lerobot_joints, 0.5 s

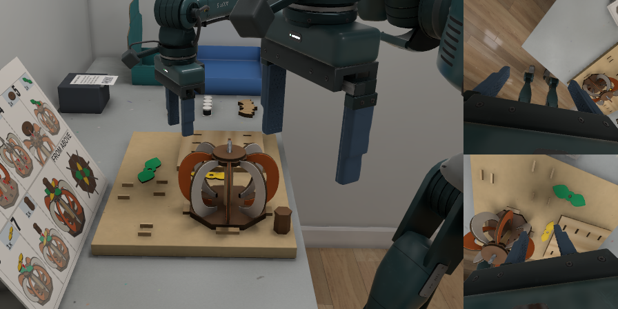R joints 68 72 -69 103 -96 93 28, 424 -390 158, -2 0 -100, 2 -100 0, 48. L joints 111 22 -94 76 -72 98 -125, 512 94 339, 0 0 -100, 0 -100 0, 110. Torso joints 417. Base. Camera 820 475 563, -45 -77 -44, -87 50 2
{"right_j1.pos": 68.3, "right_j2.pos": 72.4, "right_j3.pos": -68.5, "right_j4.pos": 103.1, "right_j5.pos": -95.8, "right_j6.pos": 93.0, "right_j7.pos": 28.1, "right_grip.pos": 44, "left_j1.pos": 110.9, "left_j2.pos": 21.7, "left_j3.pos": -93.8, "left_j4.pos": 76.0, "left_j5.pos": -72.1, "left_j6.pos": 98.5, "left_j7.pos": -125.0, "left_grip.pos": 100, "t1.pos": 416.9, "forward.pos": 0.0, "left.pos": 0.0, "turn_left.pos": 0.0}

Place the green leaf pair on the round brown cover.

{"right_j1.pos": 61.7, "right_j2.pos": 71.1, "right_j3.pos": -71.8, "right_j4.pos": 83.6, "right_j5.pos": -97.6, "right_j6.pos": 79.7, "right_j7.pos": -39.1, "right_grip.pos": 36, "left_j1.pos": 110.9, "left_j2.pos": 21.7, "left_j3.pos": -93.8, "left_j4.pos": 76.0, "left_j5.pos": -72.1, "left_j6.pos": 98.5, "left_j7.pos": -125.0, "left_grip.pos": 100, "t1.pos": 416.8, "forward.pos": -0.2, "left.pos": 0.0, "turn_left.pos": 0.0}
